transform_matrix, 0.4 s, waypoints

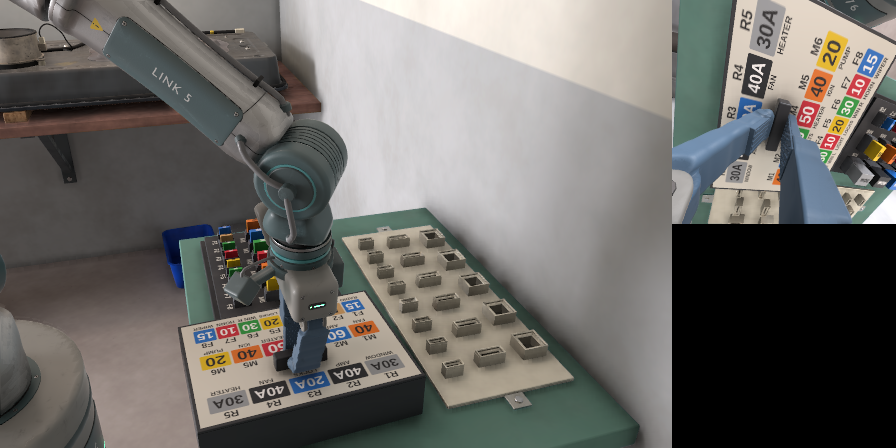R 466 -82 878, -3 15 -99, -23 96 15, 15. Base. Camera 450 -644 1336, 10 88 -46, 99 -11 0
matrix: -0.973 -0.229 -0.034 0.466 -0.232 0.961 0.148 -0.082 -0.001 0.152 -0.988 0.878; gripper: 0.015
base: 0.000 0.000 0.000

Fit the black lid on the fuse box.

matrix: -0.936 -0.349 -0.053 0.465 -0.353 0.925 0.142 -0.069 -0.001 0.151 -0.989 0.934; gripper: 0.000
